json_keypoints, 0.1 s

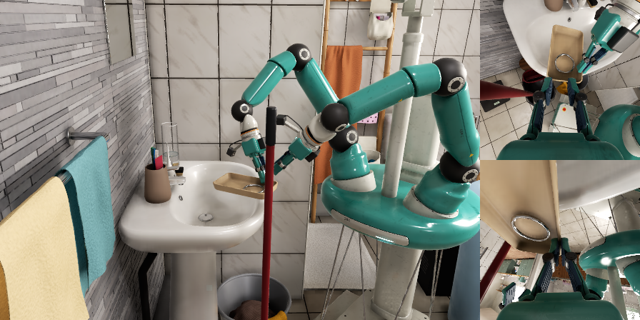R 412 -271 107, 4 49 -87, -95 -25 -18, 3. L 471 -171 193, 10 -68 -73, -93 -32 17, 28. Camera 1302 481 604, -67 -65 -35, -70 72 1
{"right": {"points": [407.0, -329.5, 211.1, 422.5, -267.9, 108.6, 400.7, -273.7, 104.4]}, "left": {"points": [459.3, -89.6, 280.8, 448.6, -178.3, 197.2, 493.3, -162.9, 188.9]}}

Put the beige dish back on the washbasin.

{"right": {"points": [435.8, -331.4, 210.9, 457.8, -272.5, 108.1, 438.3, -275.0, 104.5]}, "left": {"points": [448.5, -71.7, 299.5, 419.1, -166.8, 219.4, 501.1, -138.6, 204.2]}}
